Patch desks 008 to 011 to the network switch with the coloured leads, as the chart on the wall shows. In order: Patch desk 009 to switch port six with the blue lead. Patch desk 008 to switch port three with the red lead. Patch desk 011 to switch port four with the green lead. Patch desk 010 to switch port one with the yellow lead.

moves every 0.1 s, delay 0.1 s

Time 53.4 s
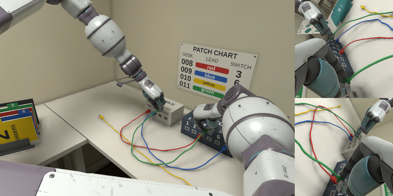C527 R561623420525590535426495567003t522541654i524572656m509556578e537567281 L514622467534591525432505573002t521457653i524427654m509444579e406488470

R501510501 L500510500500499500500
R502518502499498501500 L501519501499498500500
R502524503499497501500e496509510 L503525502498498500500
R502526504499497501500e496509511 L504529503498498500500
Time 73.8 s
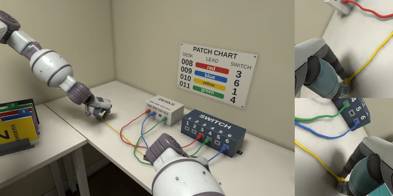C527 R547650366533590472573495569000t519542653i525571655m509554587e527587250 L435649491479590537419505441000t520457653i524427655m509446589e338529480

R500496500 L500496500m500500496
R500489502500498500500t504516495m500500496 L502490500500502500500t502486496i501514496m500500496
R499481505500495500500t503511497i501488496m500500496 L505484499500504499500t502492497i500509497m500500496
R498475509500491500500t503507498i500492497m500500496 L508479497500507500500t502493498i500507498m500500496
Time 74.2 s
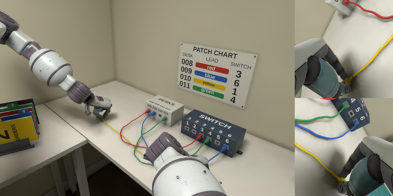C527 R547647367533590473571495570000t519542653i525571655m509554583e528585249 L436646491479590538418505443000t520457653i524427655m509446585e333530478

R497472514500487500500m500501497e507481499 L511475496500510500500m500500496
R497472517500484500500e508479499 L515473496499513500500t503492498
R497471519500482501500t503510498i501492498m500502499e508479499 L518473496499515500500t503491498m500499498
R496473519500482501500t503511497i501490497e508481499 L519473495500516500500t503489497i502509497
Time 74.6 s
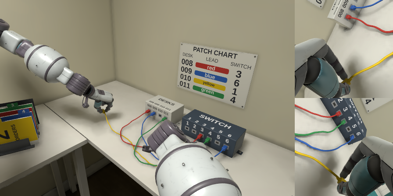C527 R546635373538590480556495583002t520540653i524571655m509555579e532577249 L442635489485590540410505457001t520458653i524427655m509446580e325532475

R498471520501482500500t503513497i502488496e508480500 L521471495500517499500t503488496i502511496m500499499
R498474521500482500500t503514496i502486495 L522474495499517499500t503486496i502513496m500499499
R497477523500481501500t504515496i503485495 L523478495499516499500t503485495i502514495
R497480528500481501500t504517495i503484494 L526480495500516499500t503483495i502516494
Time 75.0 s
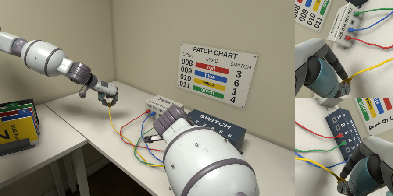C527 R545624383542590491531495595002t520541653i524571655m509556579e535569250 L451624487496590542402505480001t520457653i524427655m509444579e321535473

R497484530500482501500 L529483494500517500500
R497486531501482501500 L530486493499517500500
R497486531501481501500e506484516 L531486493499516499500e523479509
R497487531500481500500e506482519 L531486494499516499500e525477508
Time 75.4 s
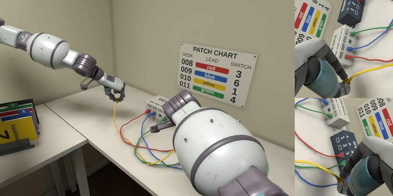C527 R544616396543590503504495600001t520541653i525570655m509556579e538563257 L464617484506590542400505505001t520457653i524428655m509444579e329526477

R497487532500482500500e506483521 L530487493500517500500
R497491532501482501500e505486522 L530490494500517500500
R497495532501481501500 L531495494499516500500
R498501531500481501500 L532500494499516499500
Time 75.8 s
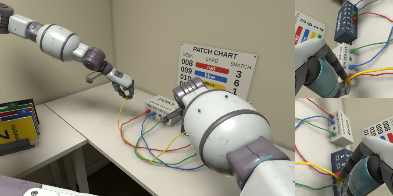C527 R542612410540590514477495597001t520541653i525570655m509556579e540556267 L477612480516590540404505529001t520457653i524428655m509444579e343513480

R498506530500482501500 L531505493499516500500
R498510525500486500500 L525507495500514500500
R498508520501489500500 L520507496500511499500
R497507517501490500500 L517508496500509499500t504488497i502510497
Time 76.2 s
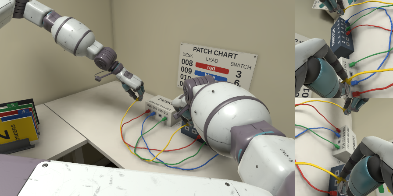C527 R542614423536591523455495589001t520541653i525570655m509556579e540556277 L489614477525590535413505549001t520457653i524428655m509444579e365497479

R497508518500489500500 L518507497500509500500t503492498i501506498m500500499
R498510521500487500500 L521508496500511500500e573460480
R499512523500486501500i502485495 L524510496500512500500e565476482
R499514523500486500500i502484494 L523513495500512501500t502492498e552494488
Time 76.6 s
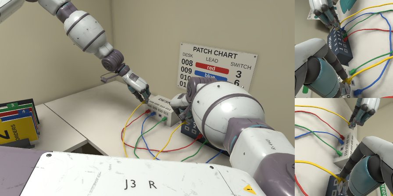C527 R541618431531590529440495580001t520541653i525570655m509556579e539559287 L498617475530590531421506562002t521457653i524427655m509444578e392482471

R498511524500487500500 L522510496500511501500m500500501e540502492
R498505520500490499500 L516506497500509500500e524504496
R496506512500493500500 L509506497500506500500i501508498e515506499
R499502506t504516495i502486495
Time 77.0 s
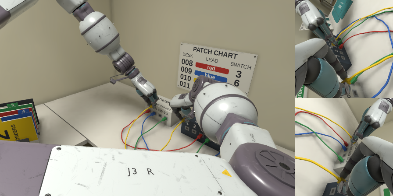C527 R540622441525591534427495568002t520541653i524570655m509556579e536564297 L506621473534591526431505573002t521457653i524427655m509444579e405484469

Rt504511497i502491497m500500499 L502499499
R501501499500500499500t504508498i501493498
Rt503508498 Li501507498
L500500500
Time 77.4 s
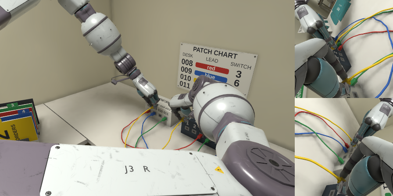C527 R540623441525590535426495567002t521541653i524571655m509556578e536564298 L507621473534590526432505573002t521457653i524427655m509444579e405484469

hold
L500500500
R500503500 L500503500
R500507500500500501500 L501508501499499500500e496510506
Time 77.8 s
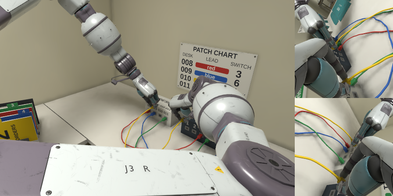C527 R540623442525590535426495567002t521541653i524572655m509556578e535564298 L507621473534590526432505573002t521457653i524427655m509444579e405484469

R500516501e497506503 L502517501499498500500e493522512
R501524502499500501500e495509504 L502525502499496500500e493529514
R502523504500500501500t502509498i502490497e494511506 L504526503499496499500t502491497i501509497e495530512
R501529503499501502500 L502531503498496500500t503489497i502511497e499532511
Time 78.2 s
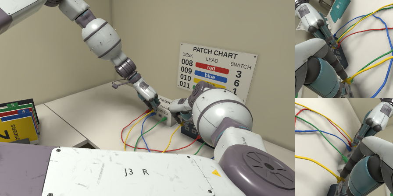C527 R541629442524591534426494567002t521541653i524572655m509556578e534568300 L508629474533591526429506570002t521457653i524427655m509444579e403494473

R503523504t501508498i501492497 L505525504499497500500t502490497e499528509
R505514505 L506517504500498500500t502489497e502519505
R503511503 L504512503i501510497
R502507502 L502507502t502492498i500507497
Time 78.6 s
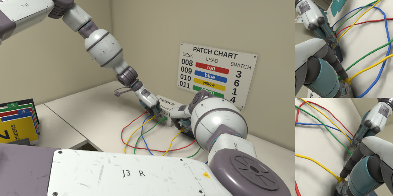C527 R542639444523591533426494567002t520541653i524571655m509556578e532573302 L510639475531591526427506568001t520457653i525427655m509444579e405503476

L502501502500500499500
R500501500 L500501501i501507498
hold
hold
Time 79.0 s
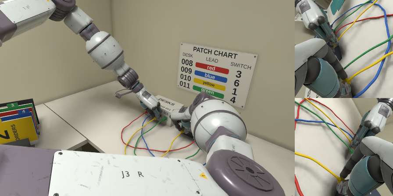C527 R542640444523591533426494567002t520541653i524571655m509556578e531573303 L511640476532591526427507568002t521457653i524427655m509444579e405504476

R500500501500501499500
R500501502499502498500 L501500501500499499500
R501501503499503497500 L502500502
R501501504499503497500 L502500503500499499500
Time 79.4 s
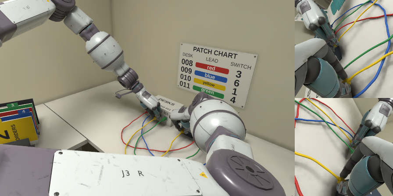C527 R542640445525591532428496569002t520541653i524571655m509556578e532572303 L511640476533591526426507567002t521457653i524427655m509444579e404505477

R503501504499502497500 L503499504
R504500504 L504500504500500499500
R504500503 L504500504
R502500503 L502500503
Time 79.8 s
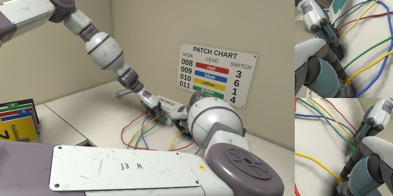C527 R544641446529591531429499571002t520541653i524571655m509556578e532571305 L512640477534591526426508567002t521457653i524427655m509444579e404506477

Rt502509498i501492498 Lt501491498i501509497
R501500502t502511497i502490497 Lt501489497i502511496
Rt502513496i502488496 Lt501488497i502513496
Rt502514496i502487496m500500501 Lt501486496i502514495
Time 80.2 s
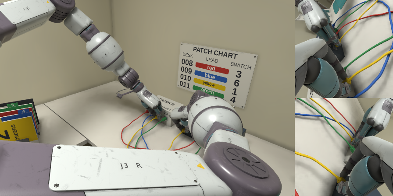C527 R544641446529591530429499571002t521541653i525571655m509556578e531571306 L512639478534591526426508567001t521457653i524427655m509444579e405506476

Rt502516495i502484495 L502501501t502484495i503516495
R503501502t502517495i503484494 L503501503i503516494
R504501504 L504502504t501484495
R505501505 L504502505
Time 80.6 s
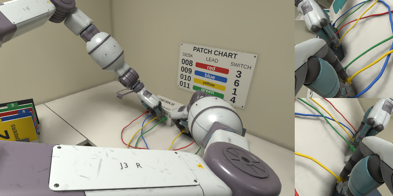C527 R544641447529591530429499571002t521541653i525570655m509556579e531571306 L513639478534591526426508567001t522457653i525428655m509444579e405506476

R505502505 L504503505
R504502504 L504502504
hold
hold
